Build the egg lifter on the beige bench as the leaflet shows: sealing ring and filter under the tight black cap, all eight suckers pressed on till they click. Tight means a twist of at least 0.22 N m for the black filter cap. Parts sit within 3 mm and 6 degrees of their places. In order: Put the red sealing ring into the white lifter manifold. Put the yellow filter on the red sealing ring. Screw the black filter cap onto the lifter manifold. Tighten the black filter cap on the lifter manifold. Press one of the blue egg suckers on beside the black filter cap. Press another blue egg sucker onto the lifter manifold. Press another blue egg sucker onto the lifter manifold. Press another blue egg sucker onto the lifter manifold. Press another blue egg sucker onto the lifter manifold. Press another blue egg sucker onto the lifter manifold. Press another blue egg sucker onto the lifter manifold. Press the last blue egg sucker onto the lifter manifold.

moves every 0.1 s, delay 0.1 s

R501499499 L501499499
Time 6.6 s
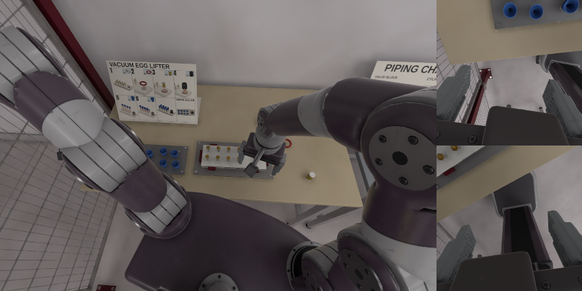C561 R529642314500600500594500465094e545532270 L396658334500600500593500465094e430546307

B504501494
B513502480
B525503462
B533503449
B537504443
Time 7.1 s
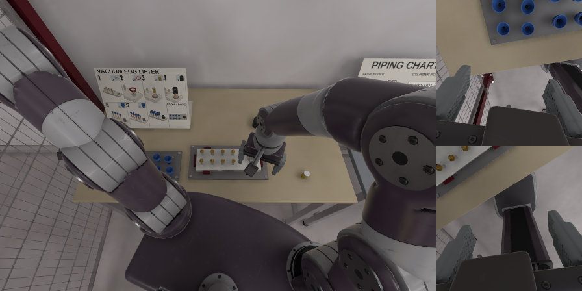C560 R530641315501600500594499465094e546532272 L397658335500600501594500465094e431546310

B534504448
B525503462
B513501480
hold
hold
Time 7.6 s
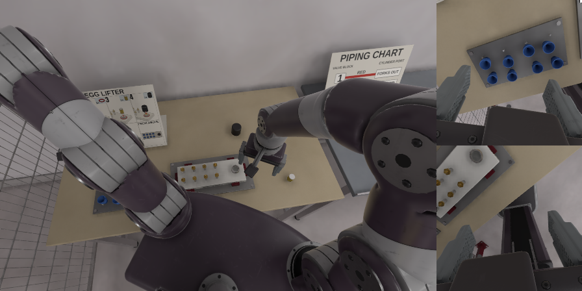C561 R529642313500600500594500465094e544532267 L396658333499600500593501464094e429545305

hold
hold
hold
hold
hold
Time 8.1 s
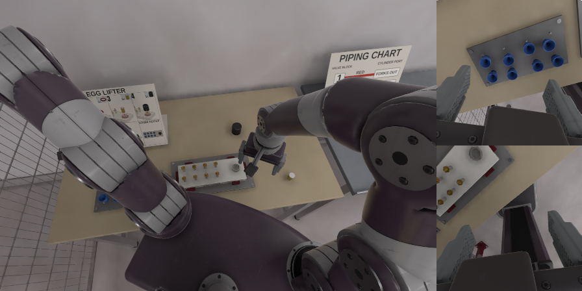C561 R529642314500600500594499465094e545532269 L396658334500600500593500465094e430545306

hold
hold
hold
R503491505500498500472
R506487512500496500500
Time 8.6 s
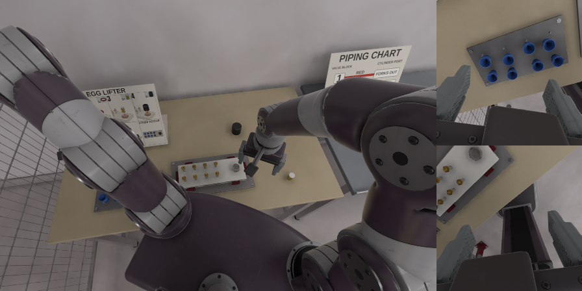C561 R530640315501600500594499466083e545532270 L396658334500600500593500465094e430546307

R510504523500494500500
R513526532500492500500
R514538537500491500500
R514540537501490500500
R515542535501490500500
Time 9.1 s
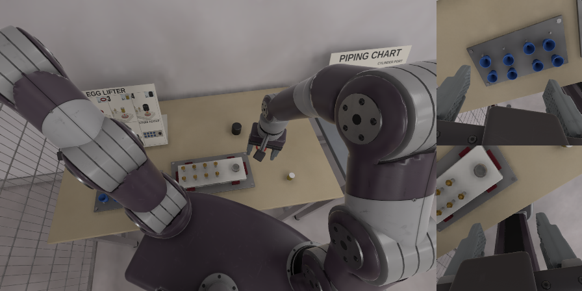C561 R535652331500600499598500480066e545541287 L396658334500600500593500465094e430545307

R515542534501491500500
R515541534502491500500
R514541534502491500500
R514541536502490500500
R514541536501490499500
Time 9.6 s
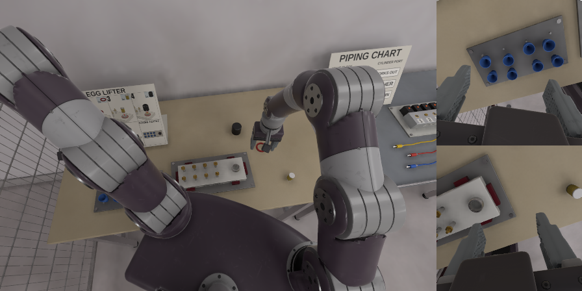C561 R543675350500600499600500497066e548561308 L396658334500600500593501465094e430545307

R514541535501491499500
R514541534502491500500
R514541535502491500500
R513539533502491500500
R511533527502493500500
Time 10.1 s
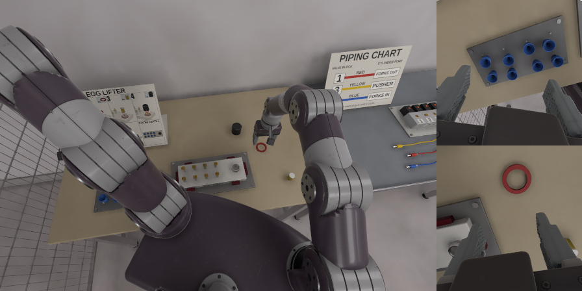C561 R550697368500600498599500514066e552588320 L396658334500600500593501465094e430545307

R508524520502495500500
R504512511501497500500
hold
hold
hold
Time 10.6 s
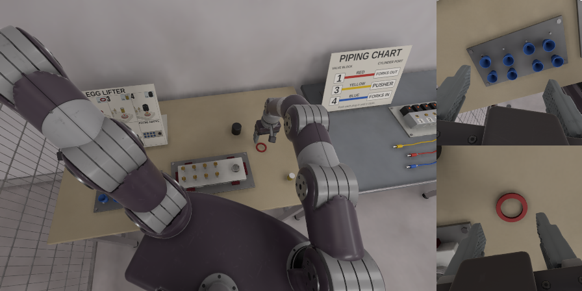C561 R552703374500600499598500519066e553599322 L396658334500600500593500465094e430545307

R501499499501500500500
R502501499
R503512497
R505524495
R504529495
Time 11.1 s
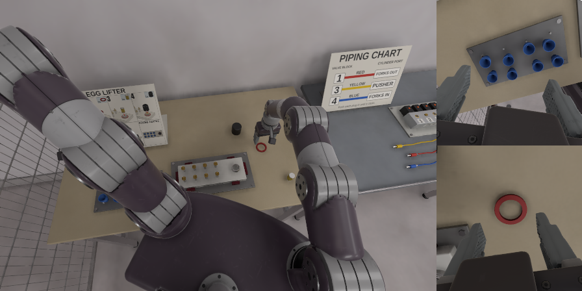C561 R553708373500600499598500519066e553603323 L396658334500600500593500465094e430545307

R502529498
R500524499
R500517499
R500508499
hold
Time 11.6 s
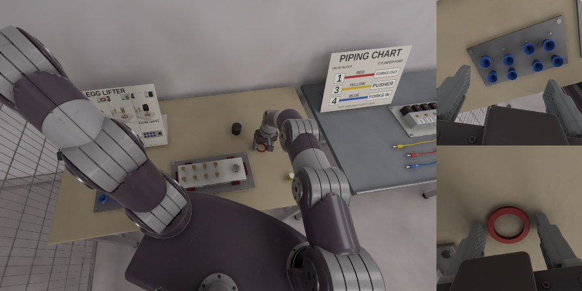C561 R553720372500600499598500519066e554614322 L396658334500600500593500465094e430545307

hold
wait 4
R501498498
hold
hold
hold
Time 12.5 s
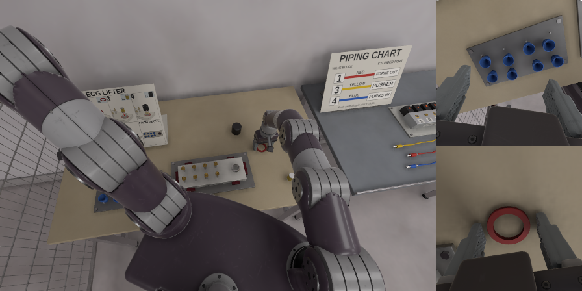C561 R553720372500600500598500519066e554613322 L396658334500600500593500465094e430545307

R500499499500500500485
hold
hold
R501500499500500500497
R501500499500500500490
hold
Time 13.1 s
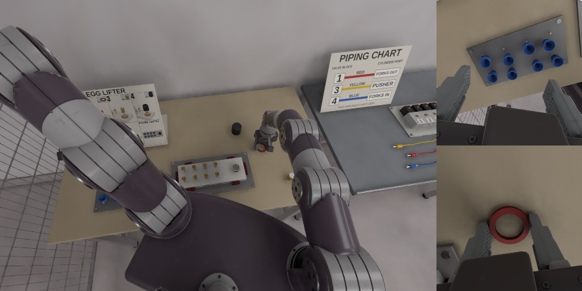C561 R553720373500600499598500519045e554614322 L396658334500600500593500465094e430545307

R501500498500500500509
hold
R501501499
R500500499
hold
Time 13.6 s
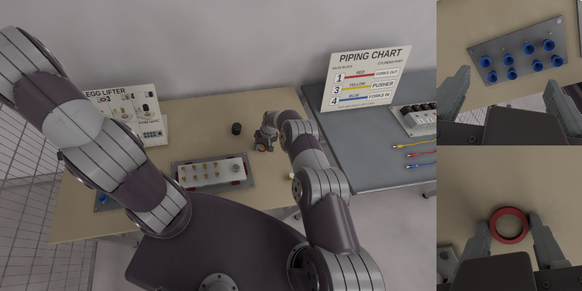C561 R553720372500600499598500519052e554614322 L396658334500600500593500465094e430545307

hold
hold
hold
R501499499501500500497
R501499499501500500509
hold
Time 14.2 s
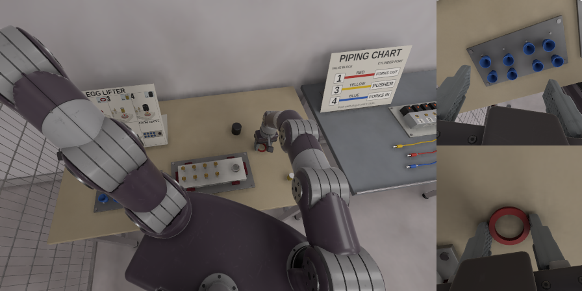C561 R553720372500600500598500519051e554614322 L396658334500600500593500465094e430545307

hold
R500489498
R498478496500500500497
R491469490500500500509
R483467481
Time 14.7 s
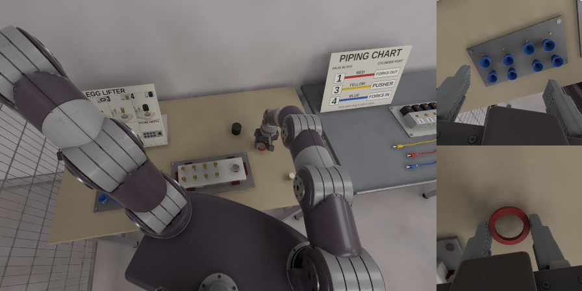C561 R551713371500600500598500519050e552604322 L396658334500600500593500465094e429545306

R474475473
R468485467
R466492465
R467494466499499500500
R467494465
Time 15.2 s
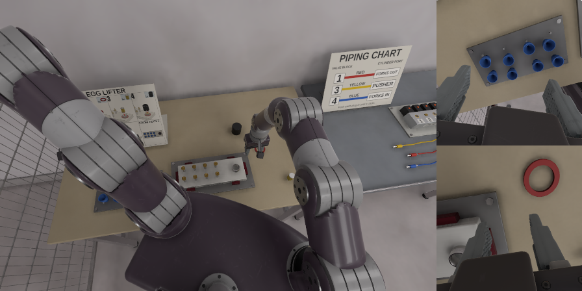C561 R536705355501600501598499519050e542588318 L396658334500600500594500465094e430545307

R466494465
R470495469
R475496474
R482497481
R488498486
